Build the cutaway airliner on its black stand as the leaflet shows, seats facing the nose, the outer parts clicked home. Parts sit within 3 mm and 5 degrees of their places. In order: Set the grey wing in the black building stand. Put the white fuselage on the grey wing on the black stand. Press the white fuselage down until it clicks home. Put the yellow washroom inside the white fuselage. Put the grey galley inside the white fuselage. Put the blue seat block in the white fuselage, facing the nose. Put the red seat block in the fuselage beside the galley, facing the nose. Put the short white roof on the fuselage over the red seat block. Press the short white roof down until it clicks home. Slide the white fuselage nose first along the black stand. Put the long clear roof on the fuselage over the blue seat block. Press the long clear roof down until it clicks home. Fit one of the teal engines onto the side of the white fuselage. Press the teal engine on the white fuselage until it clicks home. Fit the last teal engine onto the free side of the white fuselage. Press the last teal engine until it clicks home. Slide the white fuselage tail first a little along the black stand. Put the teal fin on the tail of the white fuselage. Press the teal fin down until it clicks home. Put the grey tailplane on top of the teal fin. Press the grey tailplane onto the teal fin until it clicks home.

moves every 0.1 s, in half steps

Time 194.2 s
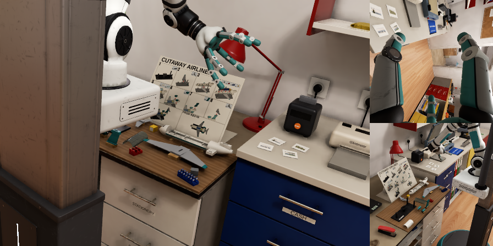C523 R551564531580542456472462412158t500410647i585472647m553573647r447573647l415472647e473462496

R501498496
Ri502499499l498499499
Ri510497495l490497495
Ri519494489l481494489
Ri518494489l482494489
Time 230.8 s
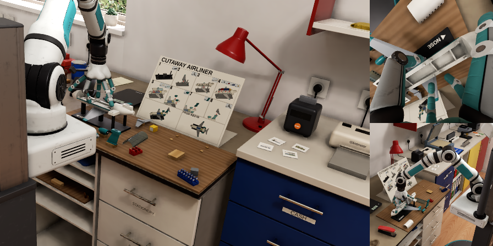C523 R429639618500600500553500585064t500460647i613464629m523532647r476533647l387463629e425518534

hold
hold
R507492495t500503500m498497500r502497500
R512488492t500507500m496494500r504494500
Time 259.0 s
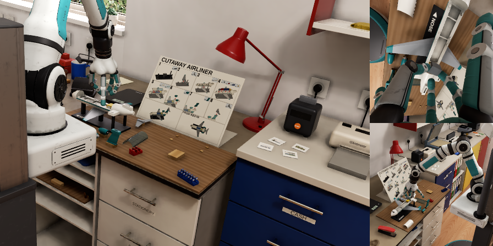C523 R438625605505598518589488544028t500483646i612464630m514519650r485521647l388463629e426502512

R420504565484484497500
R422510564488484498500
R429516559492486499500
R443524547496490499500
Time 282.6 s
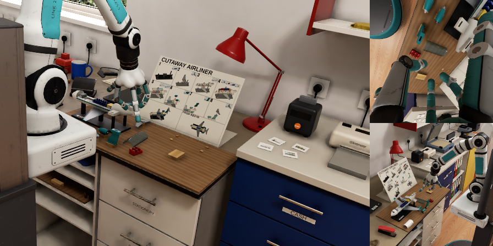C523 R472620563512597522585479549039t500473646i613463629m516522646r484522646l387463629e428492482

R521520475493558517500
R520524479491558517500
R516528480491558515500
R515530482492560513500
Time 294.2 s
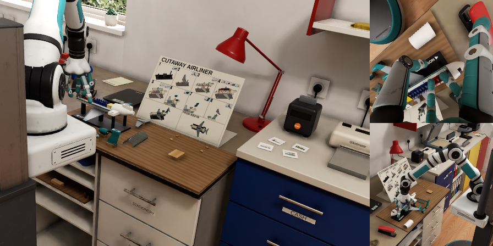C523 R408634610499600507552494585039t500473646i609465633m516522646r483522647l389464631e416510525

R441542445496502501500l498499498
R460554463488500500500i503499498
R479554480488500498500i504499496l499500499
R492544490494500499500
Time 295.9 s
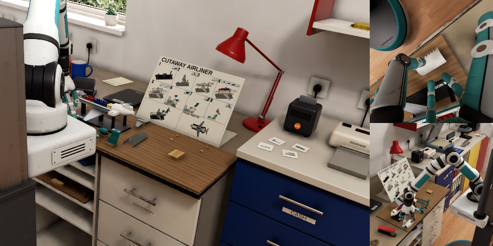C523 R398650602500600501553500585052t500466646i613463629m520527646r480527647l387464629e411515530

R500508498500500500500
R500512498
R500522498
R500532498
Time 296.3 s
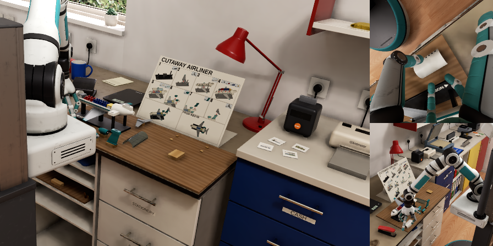C523 R398654602500600500553500585065t500459646i613463629m524533646r476533647l387464629e410517532

R500530498
R500522498500500500500
R500514498
R500510498
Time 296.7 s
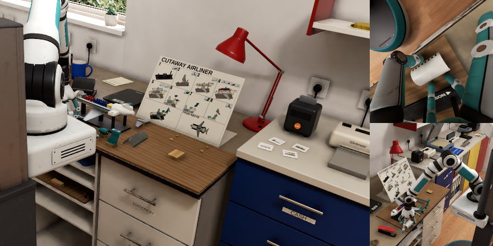C523 R398660602500600500553500585066t500459646i613463629m524533646r476533647l387464629e410521535

hold
hold
Rt500501500m500499500r501499500
Rt500504500m498497500r503497500
hold
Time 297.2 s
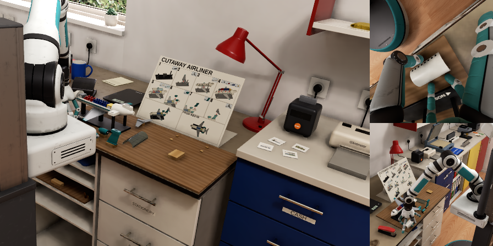C523 R398660602500600500553499585064t500460646i613463629m524532646r476533646l387464629e410521535

Rt500504500
Rt500504500m498497500r502497500
Rm498497501r502497501
Rt500504501
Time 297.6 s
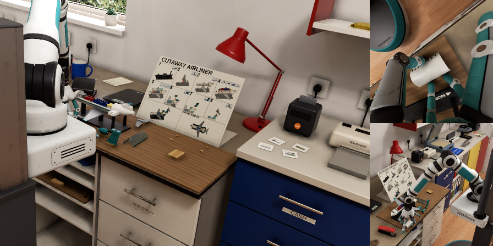C523 R398660602500600500553500585056t500465646i613463629m521529646r478530646l387464629e410521535

Rt500504500m498497500r502497500
Rt500504500m497496500r503496500
Rt500505500m497496500r504496500
Rt500501500m497496500r503496500
Rt500503499i500500501m498498499r502498499
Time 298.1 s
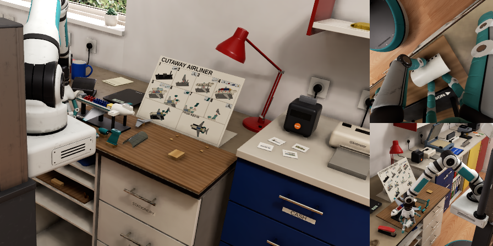C523 R398660602500600501553499585050t500468647i613463629m520527647r480527647l387464629e410521535

Rt500508496i496501503m496494497r504495497l504501504
Rt500513494i494502505m494491495r506491495l506502505
Rt500514494i492503507m493490495l506502505
R501494496i494502505r506491496l506502505
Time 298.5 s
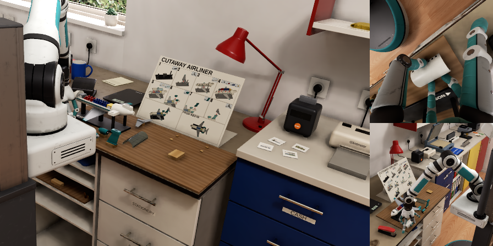C523 R398660602500600500553500585046t500470646i605466636m518526646r482526646l392465634e410521535

R501486496i496501503l506502505
R501478496m495490496r505491496l506502505
R500474498i499500501l506502504
R500468498l506502504
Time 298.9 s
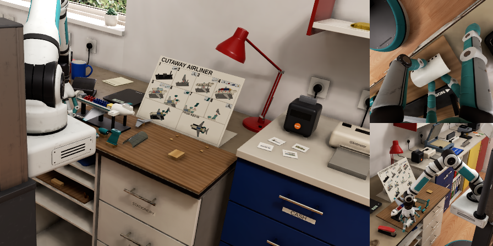C523 R398656602500600500553500585046t500470646i599467640m518526646r482526646l399467639e410519533

R500464498r504490497l505502503
R500464498m496490496l506502504
R500470498
hold
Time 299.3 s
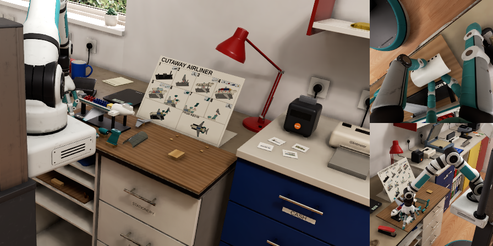C523 R398650602500600500553500585046t500470646i600467640m518526646r482526646l405469643e411515530

R500494498
Ri499501501
hold
R501494496
R502480498
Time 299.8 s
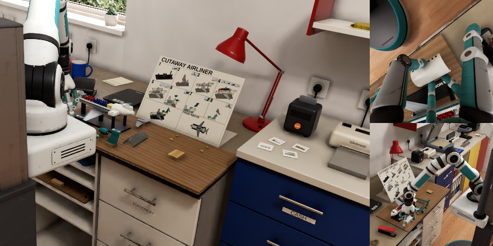C523 R398649602500600500553500585046t500470646i600468640m518526646r482526646l406470644e411515530

R504462501502500500500m497489496r503490496l500500499
R512444510508500501500
R523434520512498502500
R538440537510498502500l503501501
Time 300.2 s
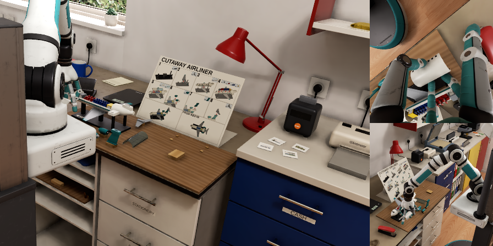C523 R400638605499600505552496585046t500470646i599468640m519525646r482526646l407470643e413510524

R552450554
R560466563496500497500
R560480565490500496500
R552498554490498498500
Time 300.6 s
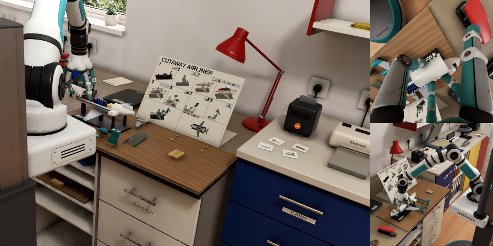C523 R412631618500600503552497585046t500470646i599468640m519525646r482526646l410471644e418514529

R538512539492498499500r502489496l501500501
R523518520496500499500
R509518508
R502510500
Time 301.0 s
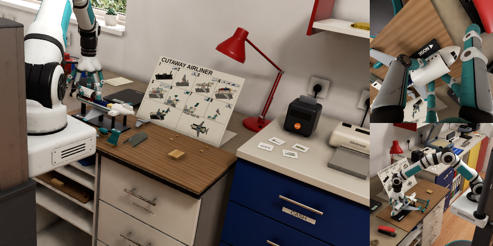C523 R418634624500600499551501586046t500469646i599468640m518525646r482525646l410471645e420520536

R500502498
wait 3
Rm498489496r502489496
hold
hold
R500500498503500505500
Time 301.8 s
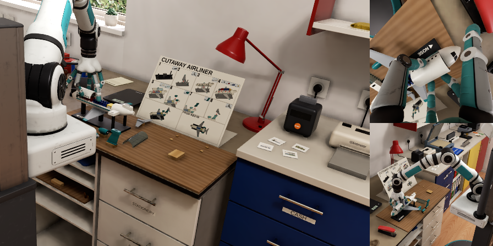C523 R418635624500600499552500586046t500469646i599468640m519525646r482525646l411471645e420520536

R502500498507502509500
R502502498505502507500
R500506498
R501506496
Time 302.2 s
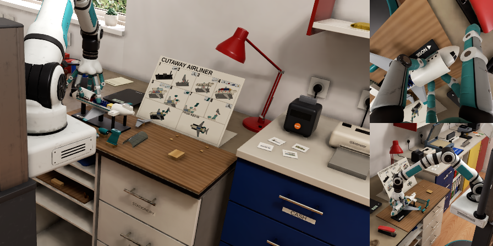C523 R418636624496600502552500585046t500469646i599468640m519525646r482525646l411471645e421520536

R503502496
R503502496498500498500
R500504498497500493500
R498506498497500493500
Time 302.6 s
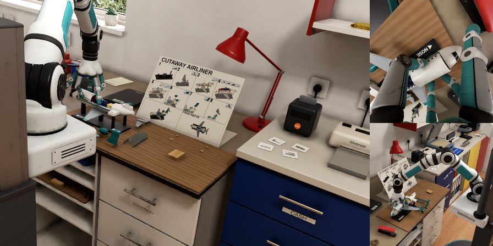C523 R419637624498600501552500585046t500469646i599468640m519525646r482525646l411471645e421521536

R498508498497500495500
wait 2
Rm499489497r501489496
hold
Rt500510496m498492498r502492497
Rt500504499m500497499r500497499
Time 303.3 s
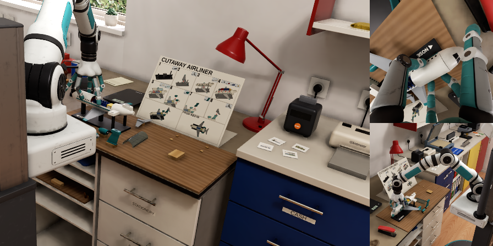C523 R418639624500600500552500585048t500468647i599468640m519526646r481526646l411471645e420522537

Rt500499500m500501500r500501500
hold
Rm501501500r499501500
Rt500499500
Rt500497500m503502500r497502500
Rt500494500i504498497m504505500r496504500l492497496
Ri506498496r497504500l487496492
Ri511496491m502503500l483494489
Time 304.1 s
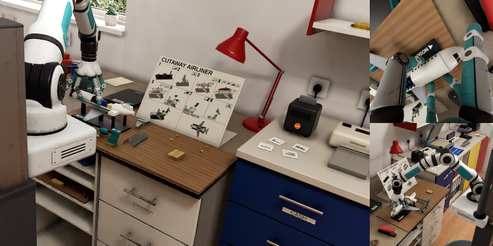C523 R418639624500600500552500585059t500462647i602467639m522530646r478530646l405469642e420522537

Ri508497493l485495489
R500492498i507498494l489496491
R500484498i505498496l493498494
R501478496i504499496
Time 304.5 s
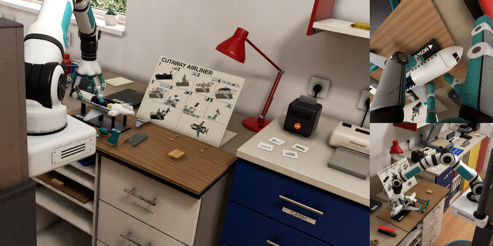C523 R418637624500600500552500585061t500461647i610464632m523531646r477531646l390464631e420521537

R499478496502500500500
Rl499500499
R500494498i504499496
Ri504499496
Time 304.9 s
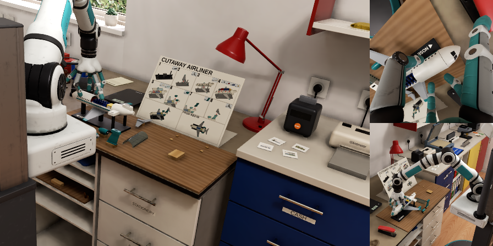C523 R418635624500600500552500585061t500461647i609465633m523531646r477531646l388464629e420520536

hold
Rt500502500i503499497m499499500r501499500
R501490496t500505500m497497500r503497500
R501484496t500509500m495494500r505494500
Rt500510500m494492500r506492500
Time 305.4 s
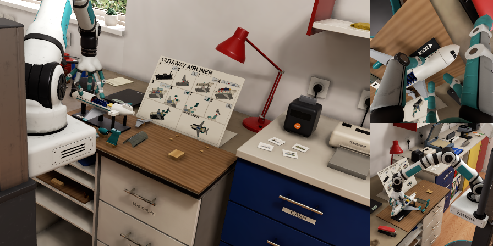C523 R418633624500600500552500585054t500466647i610465632m521529646r480529646l387464629e420519535

Rt500511500m493491500r506491500
Rm493491500r506491500
Rt500505500m497496500r502496500
Rt500504500m497496500r503496500
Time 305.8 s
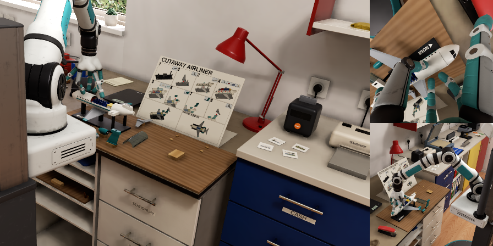C523 R418633624500600500552500585032t500476647i610465632m514519647r486519647l387464629e420519535

R501500496t500504499i502499498m499498499r501498499l501500501
Rt500501500i503499497m500499500r501499500l499500500
Rt500502499m499498499r501499499l500500501
Rt500506497i501500499m497495498r503495498l503501503
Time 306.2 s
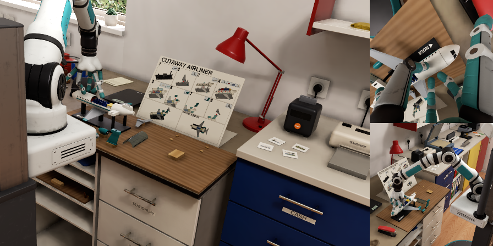C523 R418633624500600500552500585027t500479646i610464632m513518646r487518646l387463629e420519535

R500500498t500501500i503499497m500500501r500501500l501500500
R500502498t500504499i502499498m498497499r502497499l501500501
R500506498t500496502i504499496m501502501r499501501l499500499
R501508496i504499496l497499497
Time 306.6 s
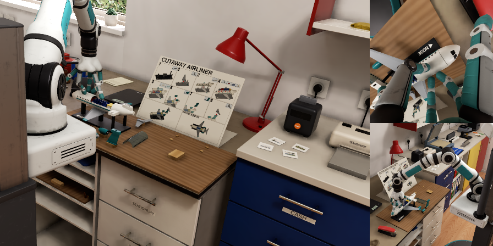C523 R418634624500600501552500585021t500483645i610464632m511515645r489516645l390464632e420520535

R501514496l497499497
R501520496m501502502
R501524494t500499501m502502502r499501502
R499530494
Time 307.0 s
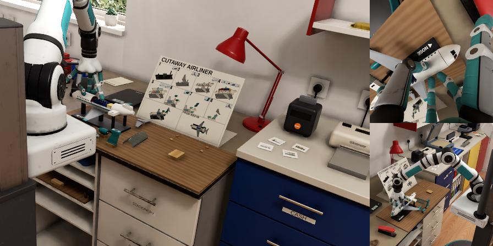C523 R419635624500600501552499585027t500478646i611465631m512518647r488517645l389464631e420520536

R499532494t500504498i502499498m499497498r500499500l499500499
R499532494t500506497i500499500m497495497r501498499l501500500
Ri498500501l502501502
Ri498501502r501497500l502500501
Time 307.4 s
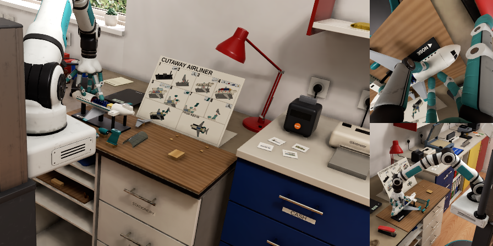C523 R419635624501600501552499585027t500478646i610464632m513518647r488517644l392465634e420521536

Ri498501502
Ri497501502m497495498l500500499
R499520494t500503499i499500501m498497499r500499501l498500499
R499508494t500499500i503499497m501500499r498502502l496499497
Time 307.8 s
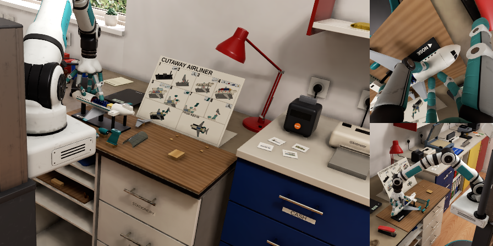C523 R419635624500600501552499585027t500478646i607465635m513518647r488517644l392465633e420521536

R499496494t500496501i506498495m503503500r496504502l495499496
R501484494t500495501l497499497
R501470494t500495501r496504502
R505464493t500498500r499502501
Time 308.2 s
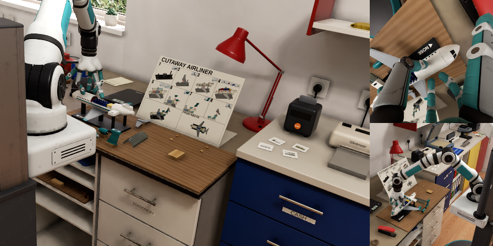C523 R418632624500600500552500585036t500474647i612464630m515521647r485521646l389464631e420519535

R521472483506502501500l497499497
R539484472512502500500i501500499
R546488467522500500500
R544494467531500497500l498499498
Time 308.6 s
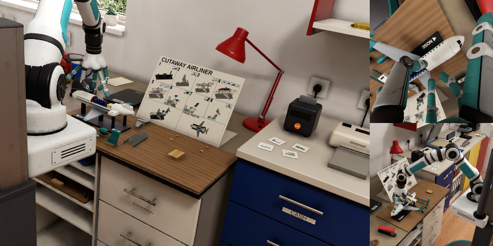C523 R426628619500600510553492585037t500473646i612464630m516521647r485522647l388464630e423511527

R540496466535500496500
R542498467535500496500i502499498
R558498459525500494500
R576498450514500492500
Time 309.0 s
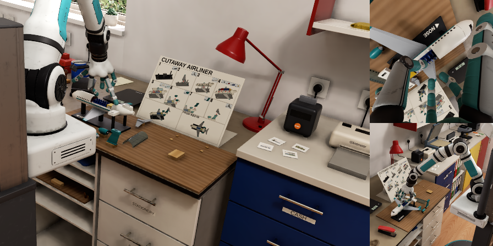C523 R436628613503594533552470580037t500473646i612464630m516521647r485522647l387463629e426503514

R580498449499500494500i501500499
R575498454484502497500
R561498464471502501500
R548498472465500504500
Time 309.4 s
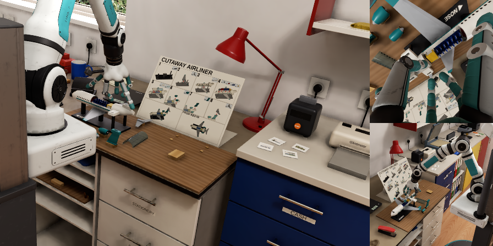C523 R452628603505597524552477582037t500473646i612464630m516521647r485522647l387463629e431502512

R543500475464500506500
R545502475468500507500i502499498
R546504471479500506500
R539508472489500504500
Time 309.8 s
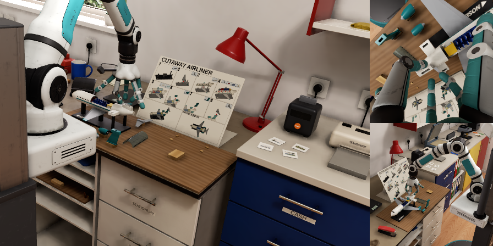C523 R462629597500600502552498585037t500473646i612464630m516521647r485522647l387463629e437506517

R523516482i500500499
R509520493
R500518498
R500512498i503499497
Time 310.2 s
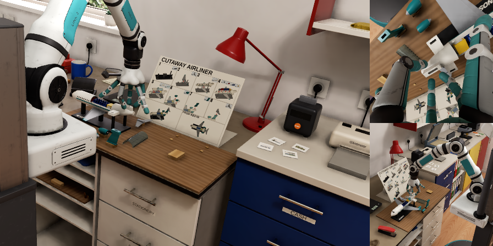C523 R465633595499600500552500585037t500473646i609465632m516521647r485522647l387463629e439507519

Ri504499496
R500500498i504499496
Ri504499496
hold
Rt500501500i503499497m499499500r501498500
Rt500505500m497496500r503495500
